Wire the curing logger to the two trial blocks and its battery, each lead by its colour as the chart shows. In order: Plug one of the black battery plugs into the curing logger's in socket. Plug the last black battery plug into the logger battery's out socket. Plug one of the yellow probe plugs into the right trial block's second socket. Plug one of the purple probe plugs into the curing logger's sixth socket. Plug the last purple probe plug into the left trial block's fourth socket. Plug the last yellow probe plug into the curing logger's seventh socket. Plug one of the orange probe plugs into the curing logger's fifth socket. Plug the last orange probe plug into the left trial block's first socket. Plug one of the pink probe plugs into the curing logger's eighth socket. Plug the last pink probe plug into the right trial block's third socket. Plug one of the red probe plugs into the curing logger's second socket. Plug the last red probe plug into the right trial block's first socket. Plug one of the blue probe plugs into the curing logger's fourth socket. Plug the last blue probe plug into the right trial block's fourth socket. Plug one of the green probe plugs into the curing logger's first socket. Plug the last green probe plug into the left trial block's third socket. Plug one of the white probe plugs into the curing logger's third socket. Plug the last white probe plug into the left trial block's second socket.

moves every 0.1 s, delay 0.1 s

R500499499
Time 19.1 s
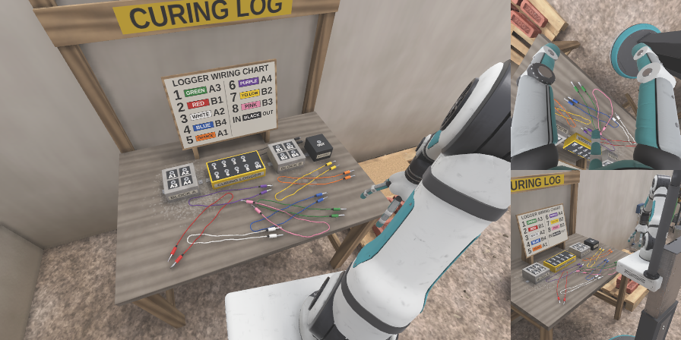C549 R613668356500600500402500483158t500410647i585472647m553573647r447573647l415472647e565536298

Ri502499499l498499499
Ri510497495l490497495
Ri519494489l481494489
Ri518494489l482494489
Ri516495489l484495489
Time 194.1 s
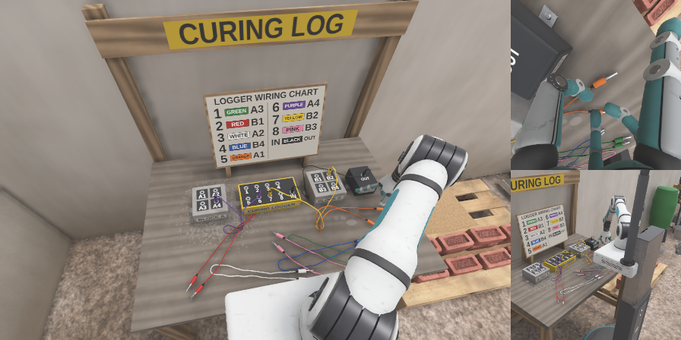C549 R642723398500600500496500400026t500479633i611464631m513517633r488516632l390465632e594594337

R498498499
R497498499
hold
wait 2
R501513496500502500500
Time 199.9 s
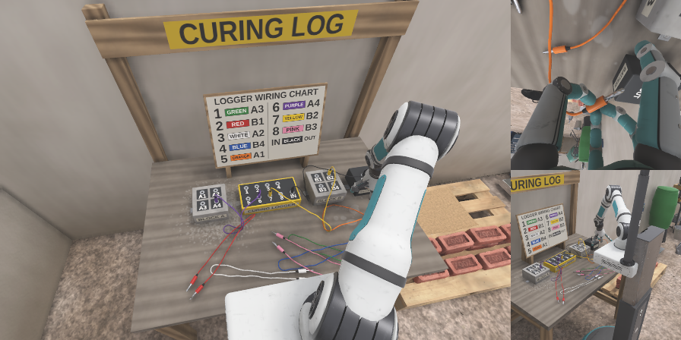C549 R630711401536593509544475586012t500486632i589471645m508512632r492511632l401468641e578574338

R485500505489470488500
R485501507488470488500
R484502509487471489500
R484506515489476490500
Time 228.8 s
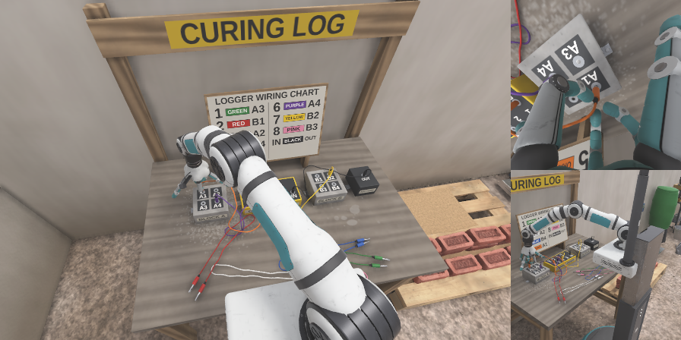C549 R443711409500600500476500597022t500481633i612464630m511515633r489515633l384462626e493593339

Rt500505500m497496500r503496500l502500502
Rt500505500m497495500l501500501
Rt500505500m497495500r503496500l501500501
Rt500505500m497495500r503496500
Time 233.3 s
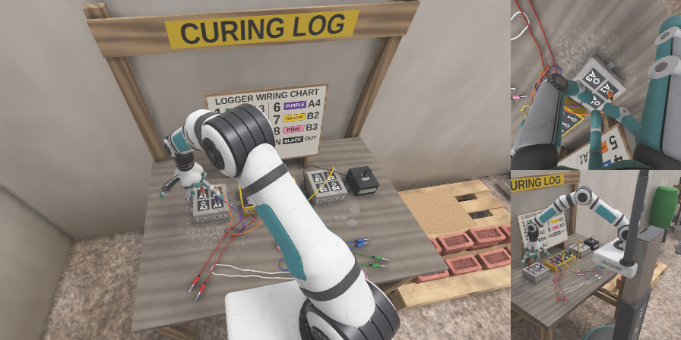C549 R445692388500600501505499600024t500481631i612463630m511516631r488516631l388463630e496566326

R557506472499519499500
R556507471500519500500
R556507471500519500500
R556506472499519499500
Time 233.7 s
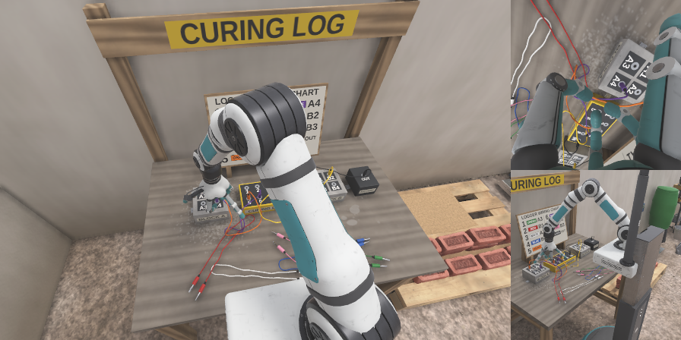C549 R469695376500600500533500594026t500479632i613463629m512517633r488517632l387463629e507555322

R557506472499519499500
R557507472500519500500
R556507472500518500500
R556506472500517499500
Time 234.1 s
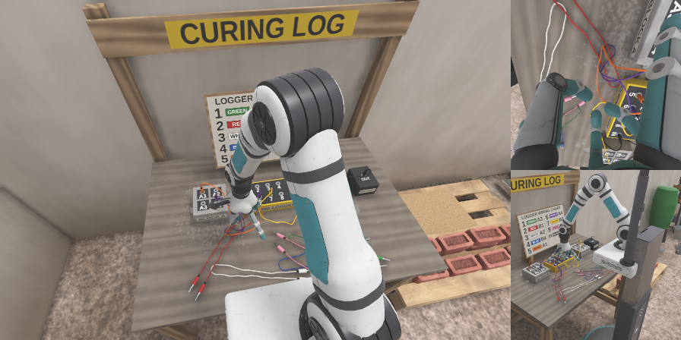C549 R493699364499600500559500581026t500479632i613463629m512517633r488517632l387463629e517548319

R556506472500517499500
R555509472500516500500
R549520475500514500500
R539533481500512499500
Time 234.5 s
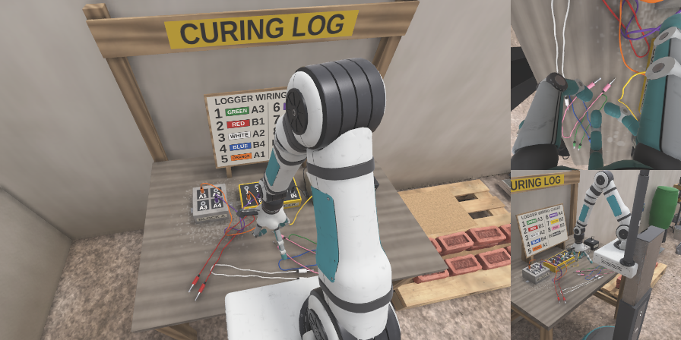C549 R514701354500600500576500565026t500479632i613463629m512517633r488517632l387463629e528544318

R522543489499510499500
R508545496498507499500
R501531499
R500512500500501500500
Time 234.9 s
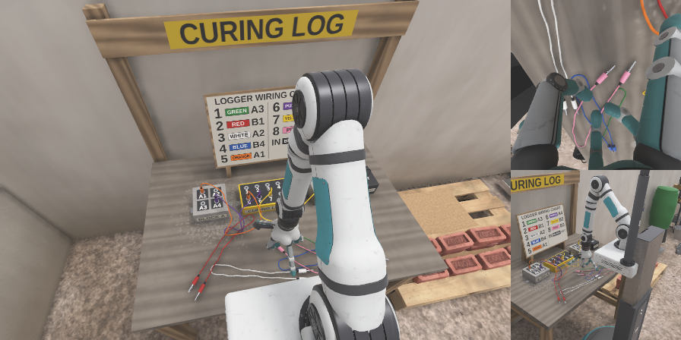C549 R527717347500600499586501551026t500479632i612463629m512517633r488517632l387463629e530556333

R501501499
hold
R501499500500500500500
hold
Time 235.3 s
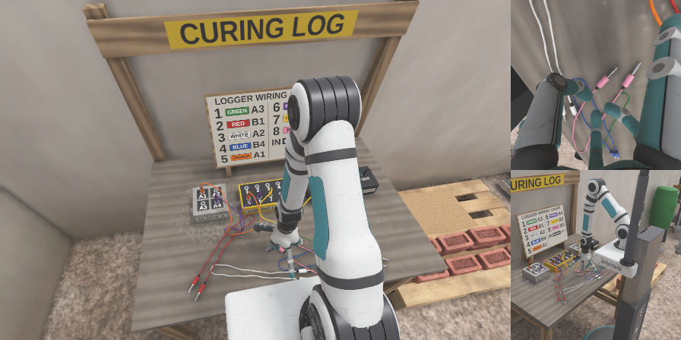C549 R527723347500600498587501550026t500479632i612463629m512517633r488517632l387463629e530559336

hold
hold
hold
R502513503499492500500
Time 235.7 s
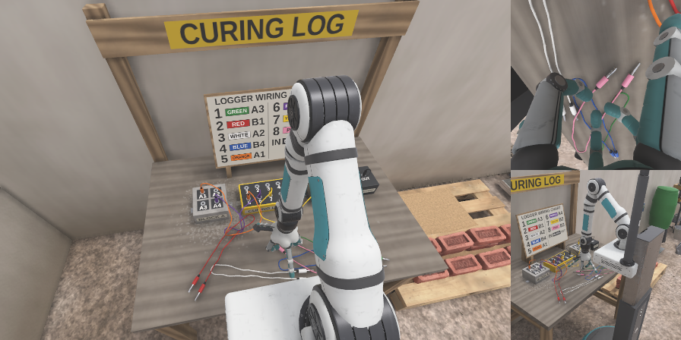C549 R527723347500600498587501550026t500479632i612463629m512517633r488517632l387463629e530559336

R503527507498485500500
R503531508500483501500
R502528506503485501500
R502524503503491501500
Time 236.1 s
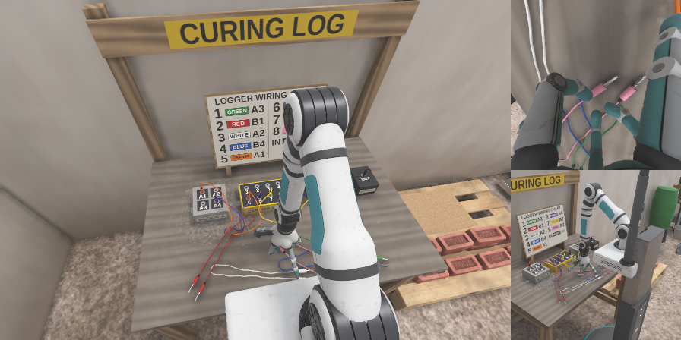C549 R528734350501600498575501566026t500479632i612463629m512517633r488517632l387463629e529568342

R501520501
R501513500501499500500
R501508499
R501505499
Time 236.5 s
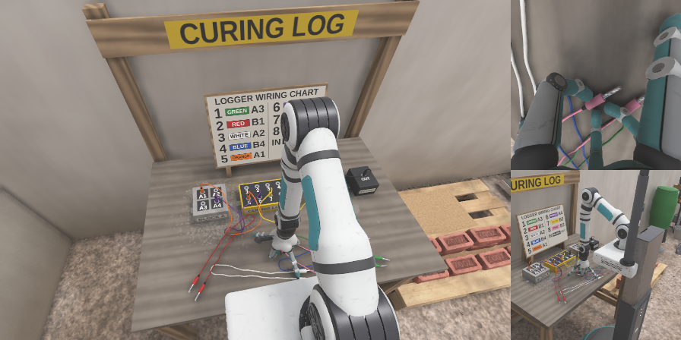C549 R528741351500600500571500571026t500479632i612463629m512516632r488517632l387463629e529577347

R501504500
R501501500
hold
Rt500500501r499500501
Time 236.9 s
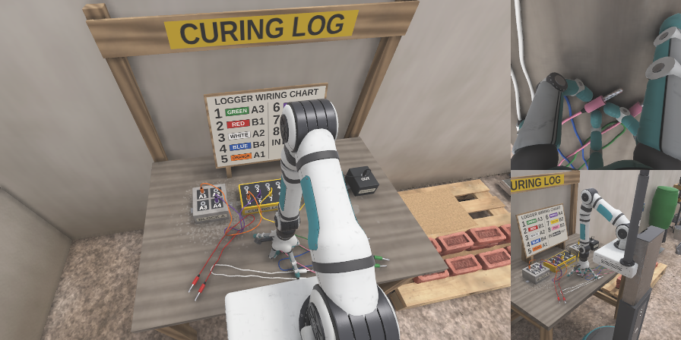C549 R528743351500600500571500571026t500479632i612463629m512516632r488517632l387463629e529578348

Rt500503501m498498501r501497501
Rt500505501m497497501r502496501
Rt500505500m497496500r503496500
Rt500505500m497496500r503496500
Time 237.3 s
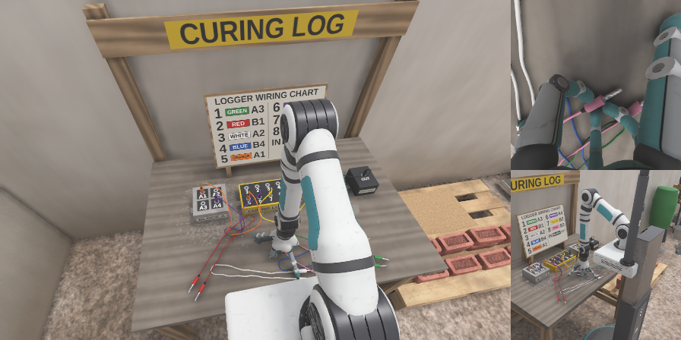C549 R528743351500600500571500571020t500483633i612463629m510514633r489515633l387463629e529578348

Rt500505500m497496500r503496500
Rt500499500m500500501r503496500
Rt500501499m499499499r501499499l501500501
Rt500504497i498501502m498497497r502498497l504501504
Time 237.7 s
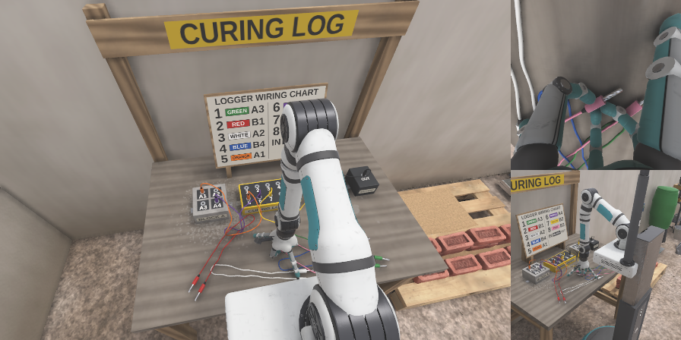C549 R528742351500600500571500571014t500484633i612463629m509512633r492511633l387463629e529578348

Rt500507495i494502505m497495496r502497496l506502505
Ri493503506r502496496l506502505
Rt500506496i494502505r502495497l506502505
Ri494502505l506502505
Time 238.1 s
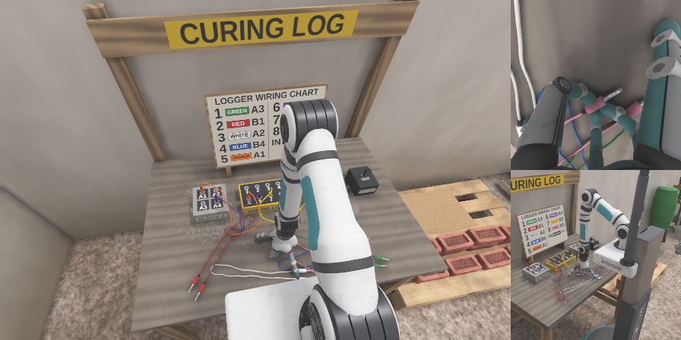C549 R528743351500600500571500571012t500486632i608465633m508511632r492512631l392465633e529578348

hold
hold
Ri494502505l506502505
R501499499
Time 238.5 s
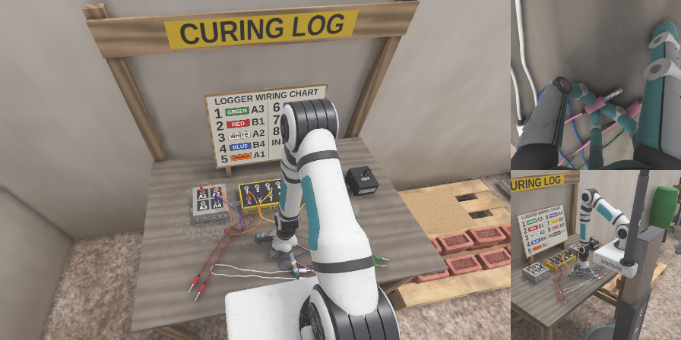C549 R528742351500600500571500571012t500486632i607465634m508511632r492511632l393465634e529578348

hold
Ri493502505m498495497l507502505
hold
Rt500504497i497501503m498496498r501497498l503501502
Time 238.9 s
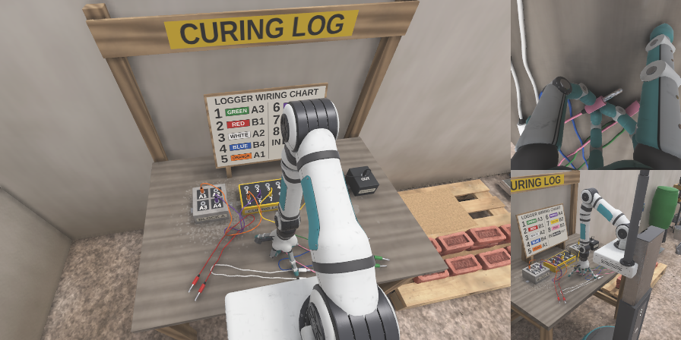C549 R528742351500600500571500571012t500486632i605466636m508511632r492511632l395466636e529578348

Rt500502499i499501501m499499499r500499499l501500501
Rt500499500i499500500m500501500r500501500l499500499
Ri501500500m501501500
Rr499501500l501501501
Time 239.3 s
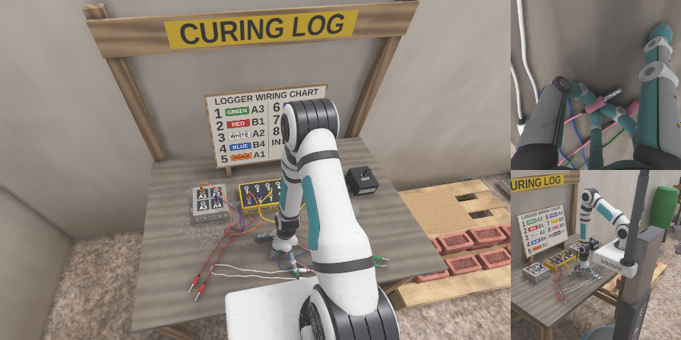C549 R528742351500600500571500571014t500485632i605466636m508512632r492512632l394465635e529578348

Rt500499500m501501500l500500501
Rt500497500i499501501m502502500r498502500l503501502
Rt500495499i498501502m503503499r497503499l502501501
Rt500497500r498502500
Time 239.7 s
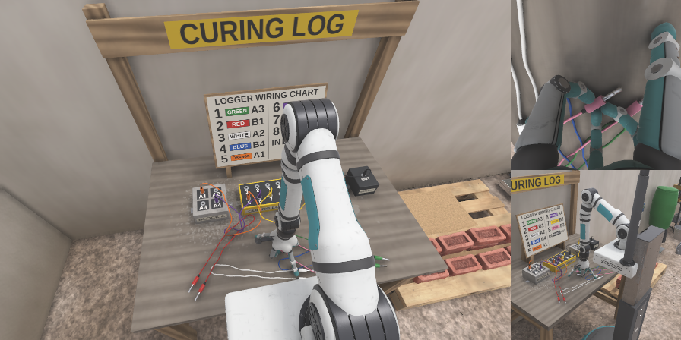C549 R528742351500600500571500571018t500483632i607465635m510514632r491514632l394465636e529578348

Rt500499500l499500500
Rt500499500i500499500m501502500r499502500
R500500500t500498500i501499499m501502501r498502501l493498494
R500499500m501502501
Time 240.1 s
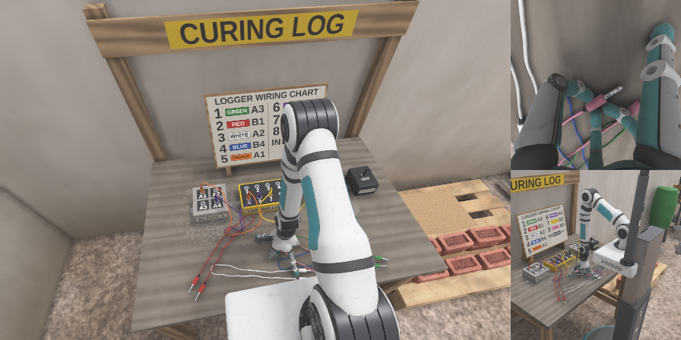C549 R528742351500600500571500571024t500480632i606465635m511516631r489516632l393465635e529578348

R500498500500498500500i508498493m501501501l494498494
R501498500500497500500l497499497
R501499499500498500500i505499496
R501500499500499500500l497499497
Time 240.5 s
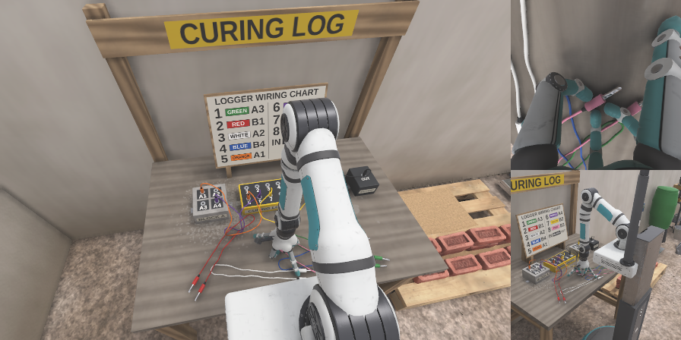C549 R528742351500600500569500573027t500478632i612464630m512517632r487517632l389464631e529577348

hold
hold
hold
R501500499t500503500m498497500r502497500l499500499
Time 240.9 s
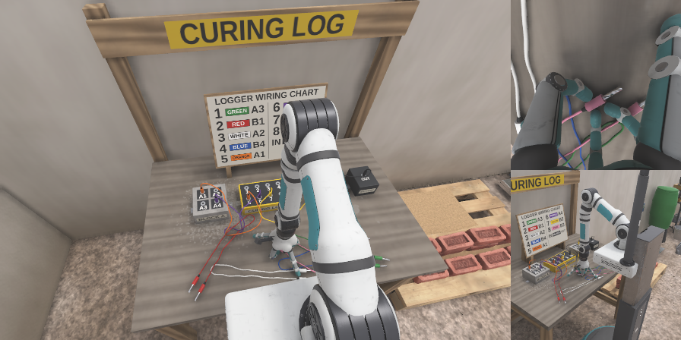C549 R528742351500600500568500573027t500478632i613464629m512517632r487517632l388464630e529578348

Rt500504500m497496500r503496500
Rt500504501r503496500
Rt500504501m497496500r503496500l498499498
Rt500504500m497496500r503496500
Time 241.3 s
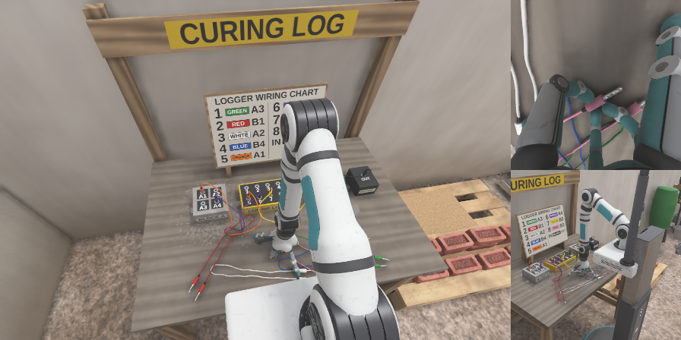C549 R528742351500600500568500573018t500482633i613463629m510514632r490514633l389464631e529578348

Rt500505500m497496500r503496500
Rt500500499m499498500r500500499
Rt500502498i499500501m499498498r501498498l500500499
Rt500505496i496501504m498497496r503496496l502501502
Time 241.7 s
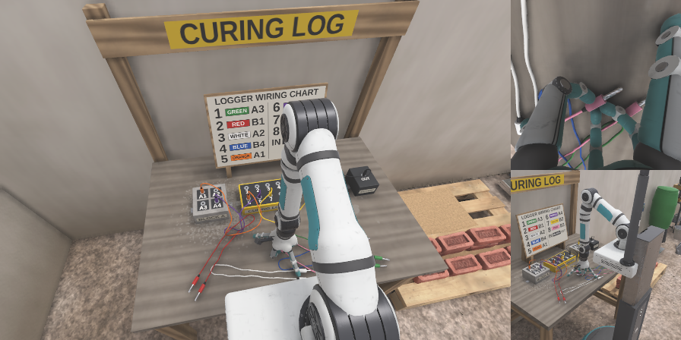C549 R528742351500600500568500573013t500485633i613463629m508511633r492512633l388464630e529578348

Rt500507495i494502505m497495495r504495496l506502505
Ri493502506l506502505
Ri494502505l507502505
Rt500506496i494502505r502495497l506502505
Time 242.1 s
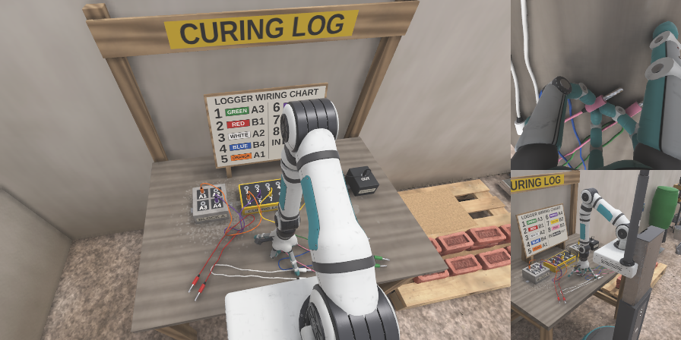C549 R528742351500600500568500573011t500486632i607465634m508511632r493511632l394465635e529578348

Ri494502505l506502505
Ri494502505l506502504
R501493500
R501481500501500500500
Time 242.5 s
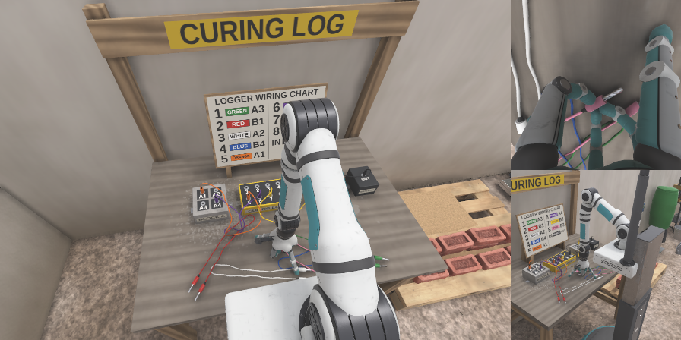C549 R528742351500600500568500573011t500486632i605466636m508511632r493511632l396466637e529577348

R501467499501499500500l506502504
R501454499500496500500l506502504
R507448503499493500500
R518448509499490500500
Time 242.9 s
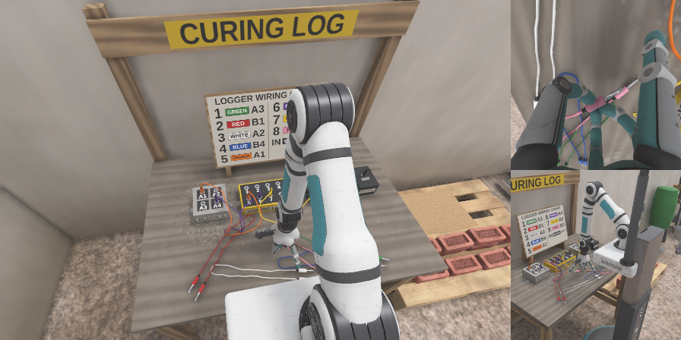C549 R528729351500600500566500575011t500486632i600467640m508511632r493511632l404469642e530565340

R533460517500488499500
R546478525500486498500
R553492530500485496500
R555497532501484493500
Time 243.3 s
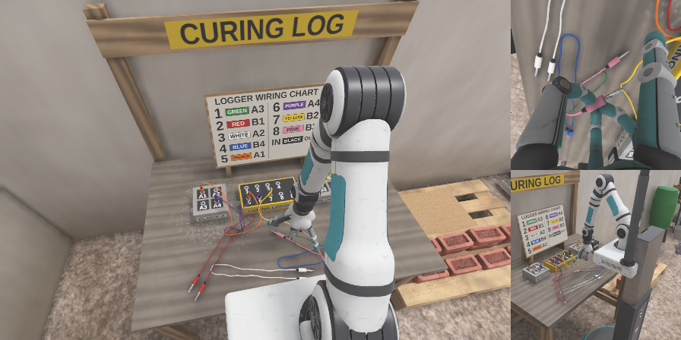C549 R544712360502600500550499587011t500486632i600467640m507511631r493511632l406470644e541552330

R554499531501483491500
R554499530501482489500
R554499531501482487500
R554499532501482486500
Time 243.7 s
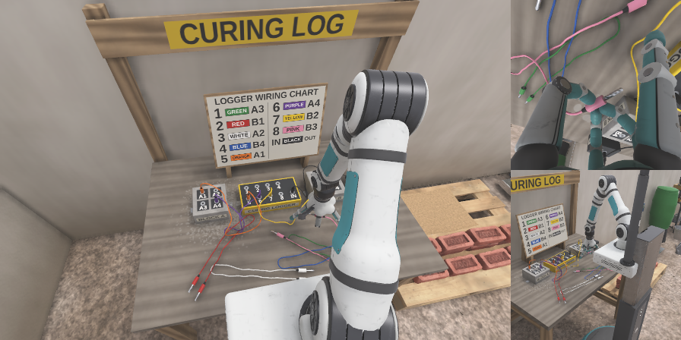C549 R567711373514599503525493597011t500486632i600467640m507511631r493511632l406470644e551555332

R554499532500483485500
R553499531499484485500
R553499531499485485500
R553499531499485486500
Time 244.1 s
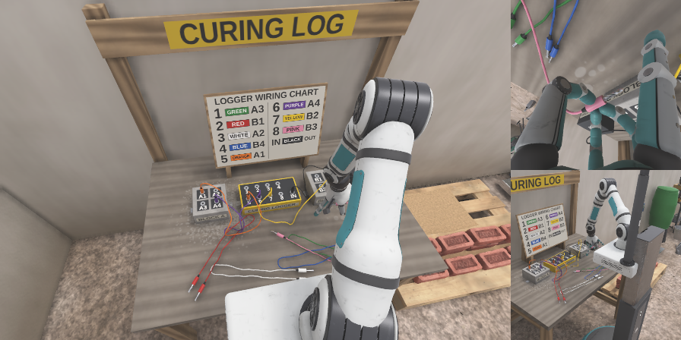C549 R591711387533594508498492600011t500486632i600467640m507511631r492511632l406470644e558560336

R553500532498487487500
R552501533498489488500m498495498r502495497
R542505535498491490500
R527511537499494493500
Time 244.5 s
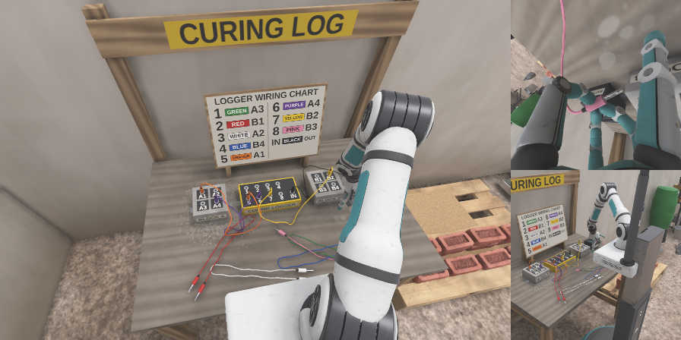C549 R612711399546588512481497598011t500486632i600467640m507511632r492511632l406470644e565569340

R511516533500497496500
R500519525
R494520515
R494518506
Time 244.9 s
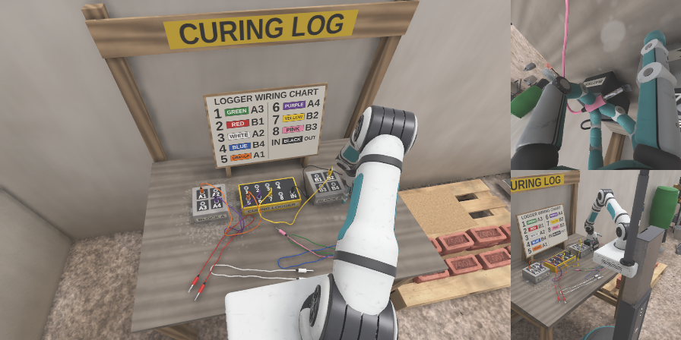C549 R619718413551585513475500597011t500486632i600467640m507511632r492511632l406470644e567582346

R494512501500499501500
R492503498500499503500t500507496m497495496r504495496
R491495497499500506500
R492491496497500510500
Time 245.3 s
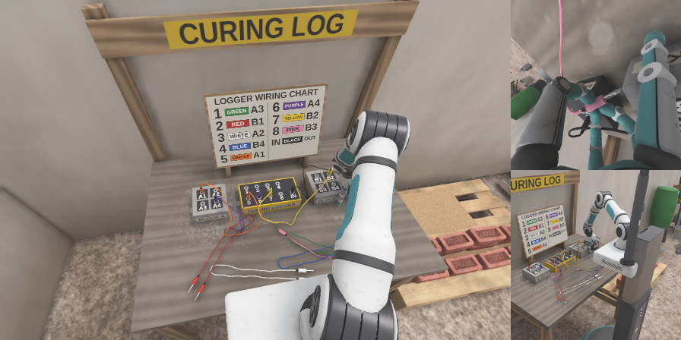C549 R616722414548587513474500597011t500486632i600467640m507511632r493511632l406470644e567586348

R493490496496500514500
R493491496496500516500
R492492497496500516500
R491493497496500516500
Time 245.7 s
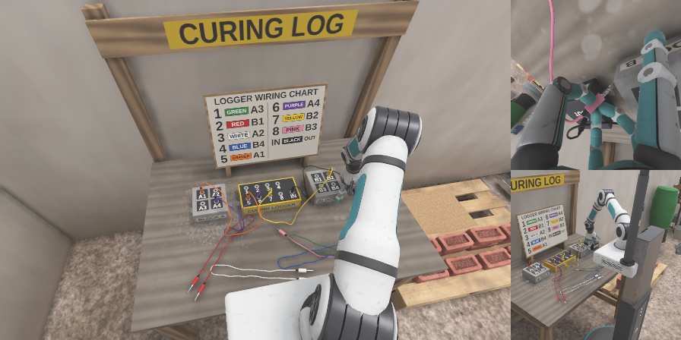C549 R612719413530595508475500597011t500486633i600467640m506512633r493511632l406470644e569582346

R492494498496500514500
R494496498497500511500
R495492498498500508500
R497483498
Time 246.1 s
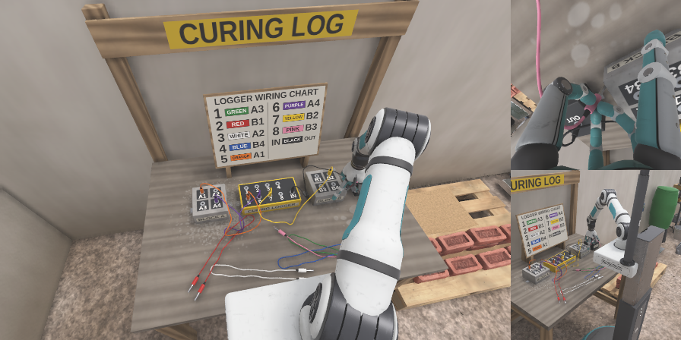C549 R609717412512599503475500597008t500487633i600467640m506507630r493511632l406470644e573582344

R500472499t500507495r504493495
R500463499
R489463498500500499500
R472471497
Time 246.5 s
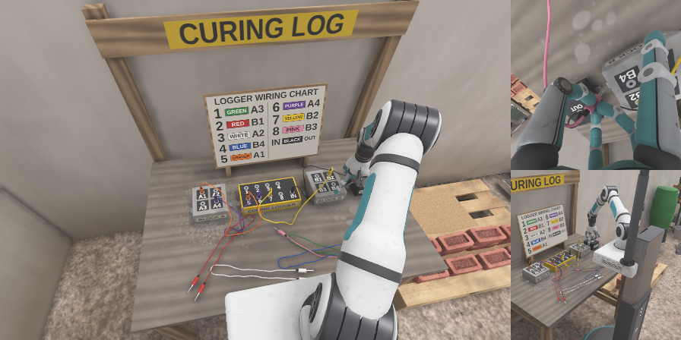C549 R609706412510599502475500597008t500487633i600467640m506507630r492511633l406470644e572575341

R457482495500500499500
R449492495500500498500
R447498495
R447499495501500499500t500505496m498499500r505494495
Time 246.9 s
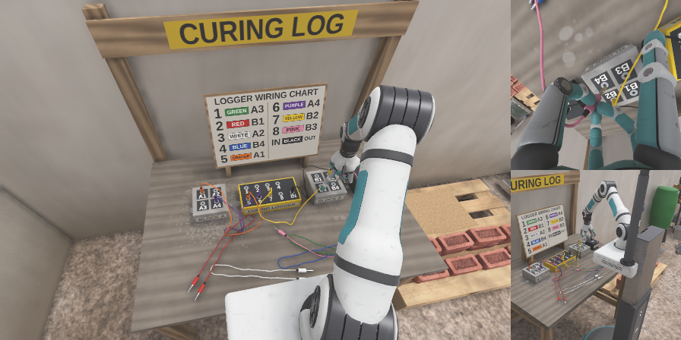C549 R589698411513599503475500597008t500487633i600467640m506507630r492511633l406470644e563566338

R448499495501500498500t500504497i499500501m499500501r504495496
R448499495
R447500495500501499500m499500500
R447499495500501499500r504495495
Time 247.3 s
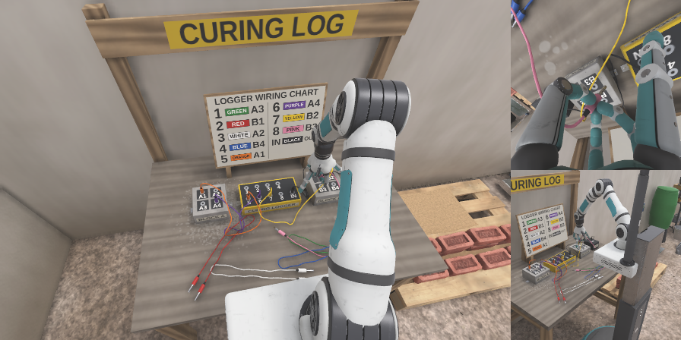C549 R567698409515599504475500597008t500487633i599468641m506507630r493511633l406470644e551561338

R448499495500500499500
R448501494501500499500
R456510495501500499500
R470523497500500499500
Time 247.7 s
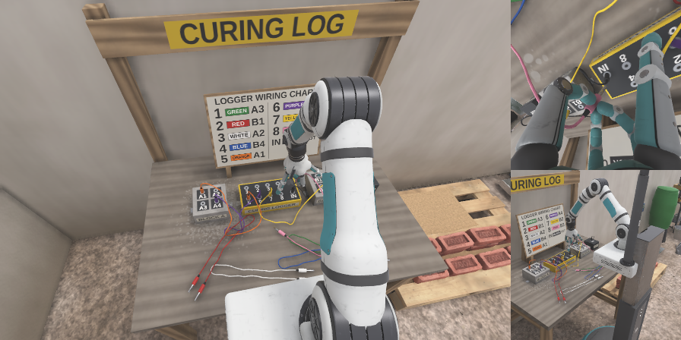C549 R544699408518598505476500597008t500487633i598468641m506507630r493511633l406470644e539560337

R484531498
R495529499
R500520499
R502509499t500505496m499499499r503495496
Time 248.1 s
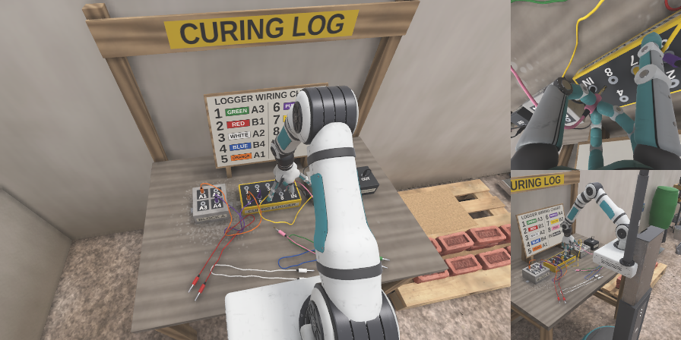C549 R538711407519598504476501597008t500487633i598468641m506507630r493511633l406470644e533567342

R501502499
R501500499
hold
hold
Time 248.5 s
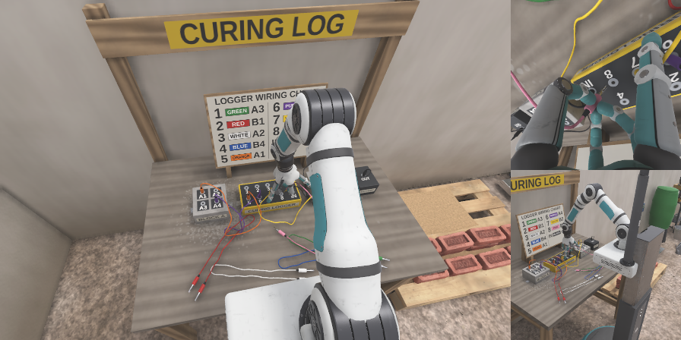C549 R538713407518598504476500597008t500487633i598468641m506507630r493511633l406470644e533569344

hold
R494507501
R488514502
R491513503
R498507504
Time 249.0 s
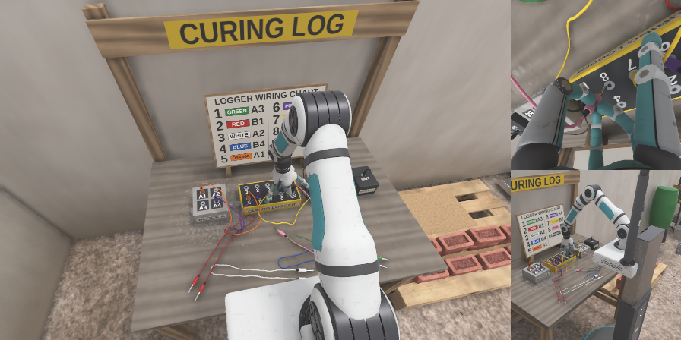C549 R535716408518598504476501597008t500487633i598468641m506507630r493511633l406470644e531572345

R502505503501500500500
R502504502
R500503500
R497501499500500502500
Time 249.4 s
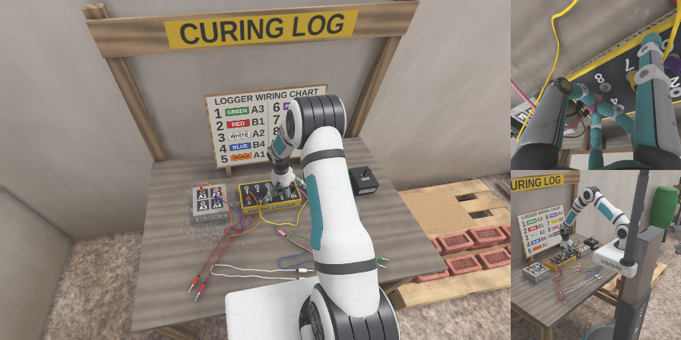C549 R534719409518598505476500597008t500487633i598468641m506507630r493511633l406470644e531575347

R494501499499500503500t500506496i502500499m498498499r504494496
R492500500499500503500t500507495
R492502499499500504500m498498498r504493495
R494503499499500504500
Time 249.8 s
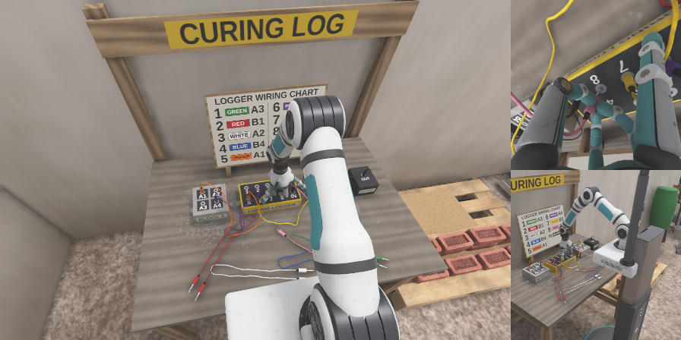C549 R532719410515599504476500597008t500487632i599468641m506507630r493512633l406470644e531575347

R497501499
R500500499
hold
hold
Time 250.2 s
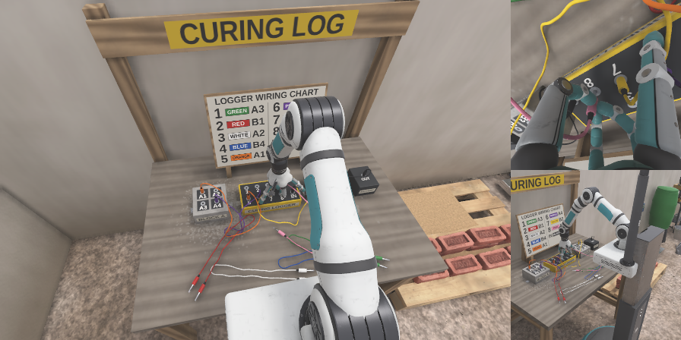C549 R530720409512599503476500597008t500487632i599468640m506507630r493512634l406470644e531576347

hold
R500502500500500502500
R501504500499500504500t500510492i501500499m496495496r506489492l499500499
R502505499499500505500t500514489m494493493r508486489
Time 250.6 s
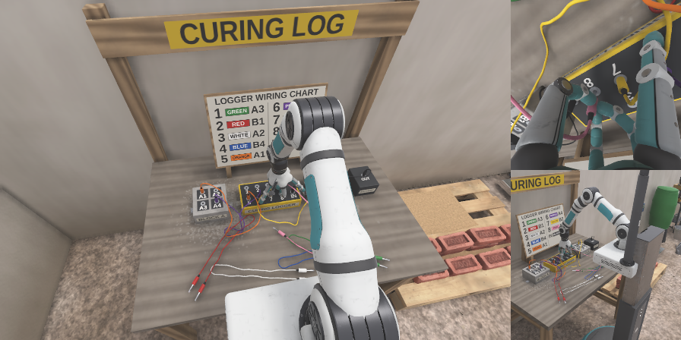C549 R530720410512599503476500597008t500487632i599468640m506507630r493512634l406470644e531576348

R502505499499500504500
R502503499499501503500t500509492i504499497m496496496r505490491l495498497
R503499499t500501497i509497493m501503500r499497496l488496491
R504492499500500503500t500495500i510497492m505508503r495502499l484495488
